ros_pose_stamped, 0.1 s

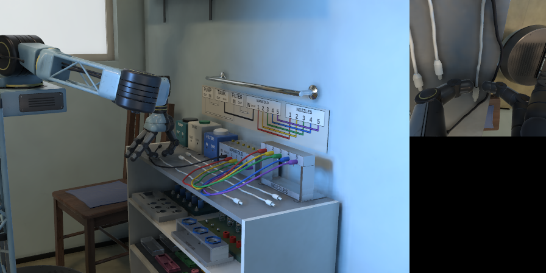R 548 -53 19, -1 0 -100, -100 2 1, 15, tips 0 -20 158, 30 125 157, 0 18 160, -30 124 157. Camera -270 -1702 491, 52 83 -21, 85 -53 0
pose: {position: {x: 0.5484, y: -0.0526, z: 0.0189}, orientation: {x: 0.700, y: -0.714, z: -0.003, w: 0.005}}
gripper: {position: 0.0146}
thumb: {thumb_x: 0.0000, thumb_y: -0.0200, thumb_z: 0.1579}
index: {index_x: 0.0303, index_y: 0.1250, index_z: 0.1568}
middle: {middle_x: 0.0000, middle_y: 0.0179, middle_z: 0.1601}
ring: {ring_x: -0.0303, ring_y: 0.1243, ring_z: 0.1568}

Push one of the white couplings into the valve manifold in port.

pose: {position: {x: 0.5488, y: -0.0496, z: 0.0082}, orientation: {x: 0.699, y: -0.715, z: -0.003, w: 0.004}}
gripper: {position: 0.0143}
thumb: {thumb_x: 0.0000, thumb_y: -0.0199, thumb_z: 0.1579}
index: {index_x: 0.0303, index_y: 0.1251, index_z: 0.1565}
middle: {middle_x: 0.0000, middle_y: 0.0177, middle_z: 0.1600}
ring: {ring_x: -0.0303, ring_y: 0.1244, ring_z: 0.1566}
